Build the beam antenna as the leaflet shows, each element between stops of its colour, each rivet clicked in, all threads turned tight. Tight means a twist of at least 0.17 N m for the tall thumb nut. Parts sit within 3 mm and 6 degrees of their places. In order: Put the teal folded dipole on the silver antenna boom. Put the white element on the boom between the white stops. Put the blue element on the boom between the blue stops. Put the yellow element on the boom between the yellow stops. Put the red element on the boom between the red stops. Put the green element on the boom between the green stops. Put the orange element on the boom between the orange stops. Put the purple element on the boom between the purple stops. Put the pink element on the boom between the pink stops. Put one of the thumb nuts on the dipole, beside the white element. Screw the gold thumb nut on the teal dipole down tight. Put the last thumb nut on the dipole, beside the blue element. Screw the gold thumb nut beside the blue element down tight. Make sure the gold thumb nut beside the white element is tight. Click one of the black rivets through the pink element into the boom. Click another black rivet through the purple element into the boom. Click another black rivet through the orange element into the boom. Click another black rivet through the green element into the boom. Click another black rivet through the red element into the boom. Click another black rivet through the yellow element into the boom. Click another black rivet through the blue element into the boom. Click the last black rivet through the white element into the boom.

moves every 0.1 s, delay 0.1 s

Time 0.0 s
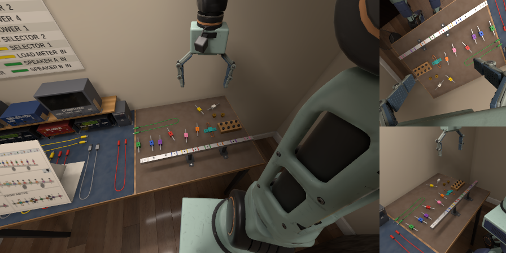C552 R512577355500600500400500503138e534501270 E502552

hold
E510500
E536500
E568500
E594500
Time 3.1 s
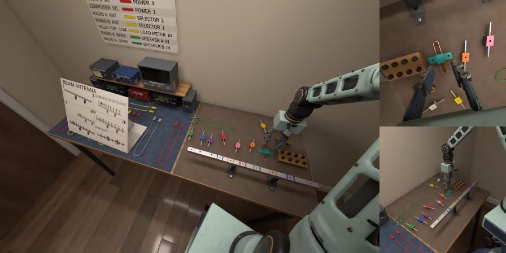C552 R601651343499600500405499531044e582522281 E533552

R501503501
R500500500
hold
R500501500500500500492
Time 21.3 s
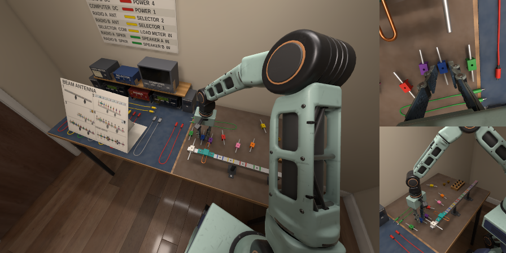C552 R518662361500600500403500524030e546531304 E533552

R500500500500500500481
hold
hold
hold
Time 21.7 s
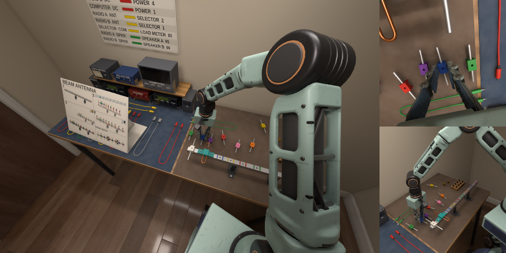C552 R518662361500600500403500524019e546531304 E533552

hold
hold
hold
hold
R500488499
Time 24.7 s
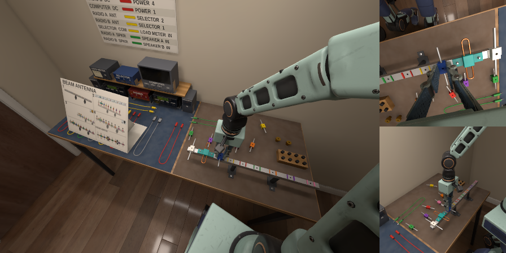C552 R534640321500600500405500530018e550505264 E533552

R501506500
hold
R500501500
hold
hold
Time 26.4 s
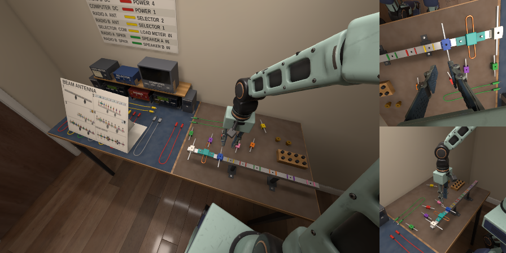C552 R545632333500600500403500525030e554505265 E533552

R540499533500495500500
R541501532500495499500
R541504531500496499500
R541506531501496499500
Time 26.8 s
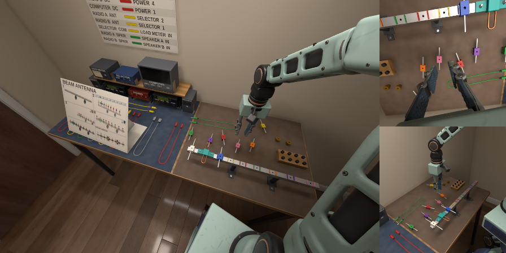C552 R562632348500600499402500517030e562511275 E533552

R542509531501495499500e526521521
R541512530501495500500e527524522
R540515529501495500500
R539517528501495499500
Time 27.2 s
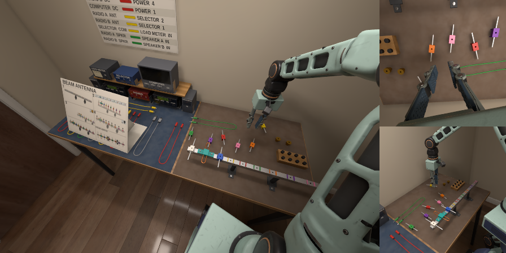C552 R578635360499600499401499511030e573520285 E533552

R539519527501496499500
R539521526501496500500
R539523526501495500500
R537522526501495499500
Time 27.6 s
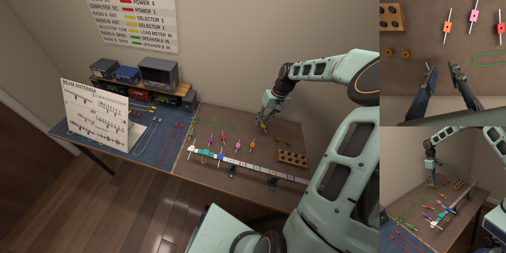C552 R597645373499600500400499503030e582534295 E533552

R531519522500496499500
R522513515500497499500
R513507509
hold
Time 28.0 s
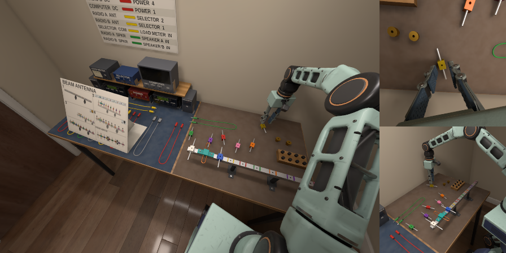C552 R609652381499600499400499498030e588549303 E533552

R500501501
hold
hold
R499507501
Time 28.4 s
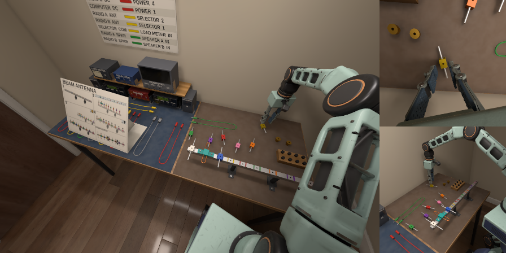C552 R610653382500600500400500498030e588550304 E533552

R499514501
R500518501
R500517500
R500514500
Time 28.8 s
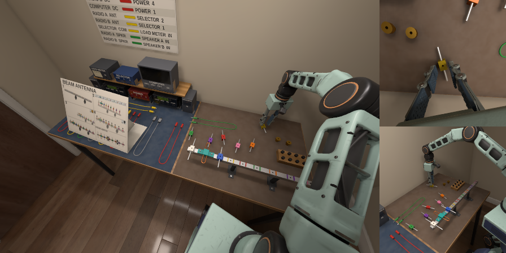C552 R610658383500600500400500498030e589553305 E533552

R500510500
R500505500
R500502500
hold
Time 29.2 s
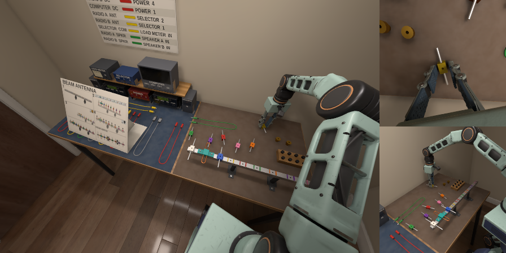C552 R610662383500600500400500498030e589555306 E533552

R500500500501500500481
hold
hold
hold
hold
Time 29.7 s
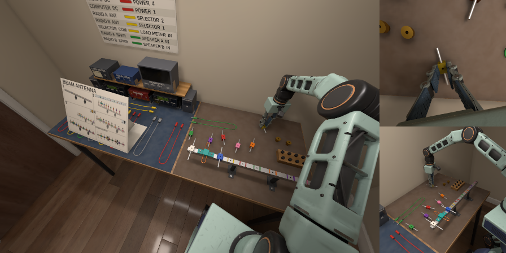C552 R609662383500600501400500498019e589554305 E533552

hold
hold
hold
R499491499
R497482496500501500500
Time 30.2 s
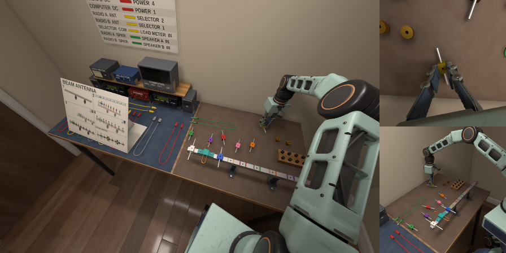C552 R609662383500600501400500498018e589554305 E533552

R488479488500502500500
R478482478499503500500
R470482470499504500500
R467481467499505501500
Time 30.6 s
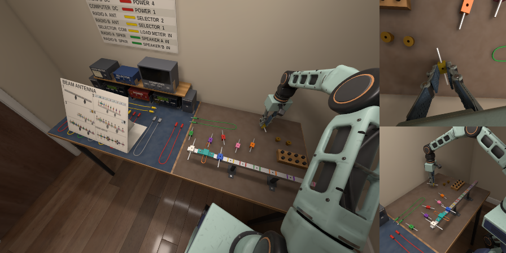C552 R606655379500600501400500500018e586544301 E533552

R465480465499505501500e486462474
R466481466499505501500
R466481466499505501500
R465480466499505501500
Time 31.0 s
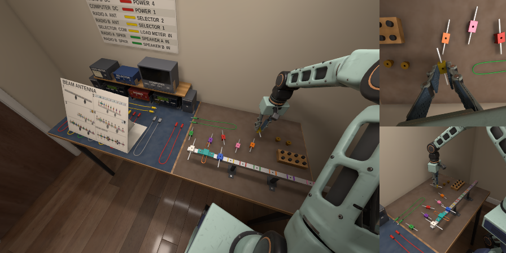C552 R590646363500600501400500508018e580527290 E533552

R466481466499505500500
R465481465499505500500
R465481465500505501500
R465482466499505501500
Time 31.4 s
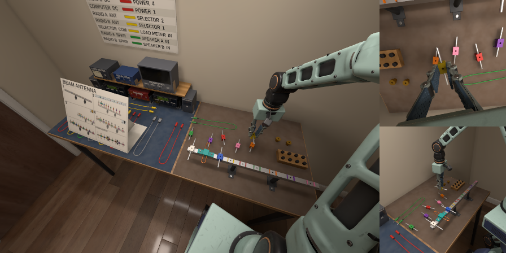C552 R575638347501600501401501516018e569514277 E533552

R464484465499505501500
R463487465499505501500
R463494464499505501500
R465502465499505501500
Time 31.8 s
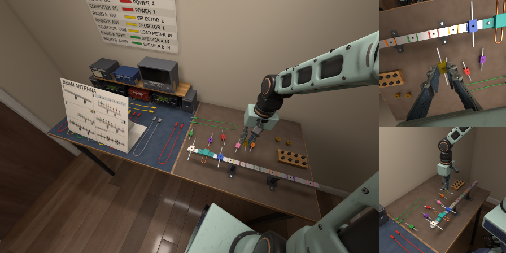C552 R560631332500600501403500523018e558505263 E533552

R469508470499504500500
R476510477499503500500
R486512487500502501500
R494511495500501501500
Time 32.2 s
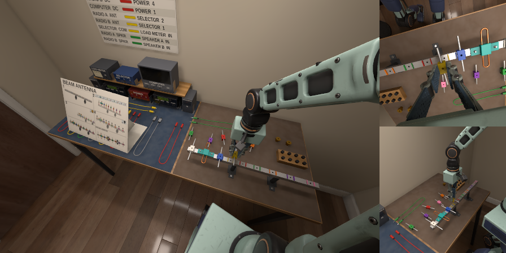C552 R547633319501600500404501530018e551502256 E533552

R498507499
hold
hold
hold
